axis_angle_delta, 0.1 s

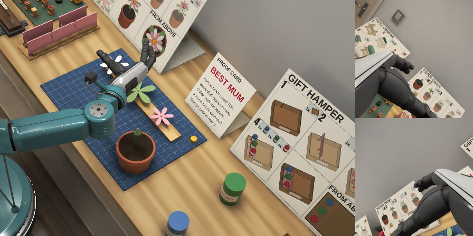R 316 -429 310, 60 80 -9, 80 -59 7, 96, tips 15 -12 123, 21 106 124, 4 106 125. L 390 88 329, 46 -88 -6, -88 -47 3, 96, tips 15 12 123, 21 -106 124, 4 -106 125. Base. Camera -407 -970 1236, 55 27 -79, 58 -81 12

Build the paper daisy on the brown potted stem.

right position: -0.1 -0.2 0.0; rotation: 0.82 -0.32 -0.47 0.1
left position: 0.0 -0.2 0.0; rotation: 0.60 -0.38 0.71 0.1
base: 0.0 -0.1 -0.1
